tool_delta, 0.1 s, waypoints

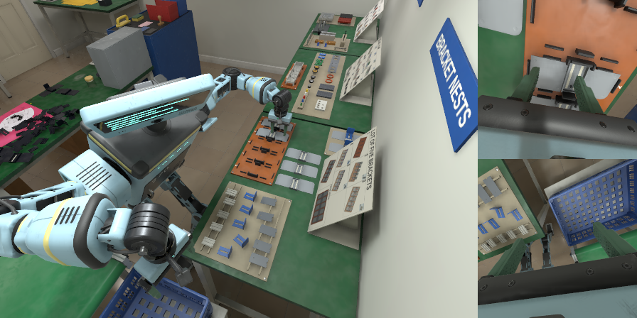R -174 612 212, 0 100 0, -54 0 -84, 110. L 186 873 1008, 1 100 0, -92 1 39, 57. Base. Camera 923, -2 73 68, 100 3 0

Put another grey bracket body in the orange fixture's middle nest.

R500500500 L512475499500500500497 B500500500
